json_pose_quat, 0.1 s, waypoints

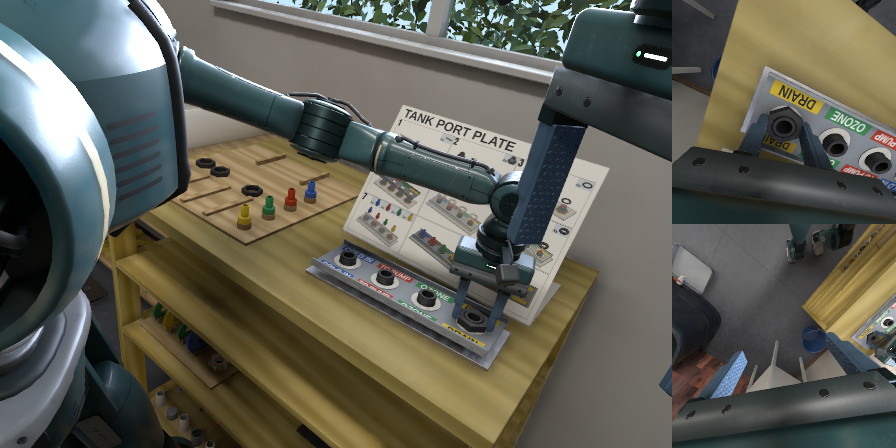R 383 -290 1226, 0 0 -100, 0 100 0, 110. L 592 61 905, 0 0 -100, -81 59 0, 43. Base. Camera 198 -449 1341, 24 85 -46, 97 -20 13
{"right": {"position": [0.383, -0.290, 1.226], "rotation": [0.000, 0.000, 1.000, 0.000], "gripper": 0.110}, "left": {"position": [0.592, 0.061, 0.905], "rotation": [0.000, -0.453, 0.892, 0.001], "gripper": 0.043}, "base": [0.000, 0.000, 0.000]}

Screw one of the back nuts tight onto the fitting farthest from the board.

{"right": {"position": [0.383, -0.291, 1.225]}, "left": {"position": [0.592, 0.061, 0.906], "rotation": [0.000, -0.321, 0.947, 0.001], "gripper": 0.036}}
